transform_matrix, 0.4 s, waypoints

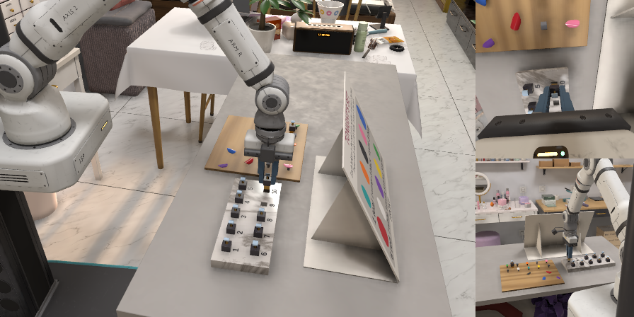R 614 -13 63, 1 0 -100, 100 -9 1, 18. Base. Camera 606 -848 699, -6 82 -57, 100 9 1
matrix: 0.087 0.996 0.007 0.614 0.996 -0.087 0.001 -0.013 0.002 0.007 -1.000 0.063; gripper: 0.018
base: 0.000 0.000 0.000

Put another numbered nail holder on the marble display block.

matrix: 0.088 0.996 0.007 0.613 0.996 -0.088 0.001 -0.012 0.002 0.007 -1.000 0.047; gripper: 0.013
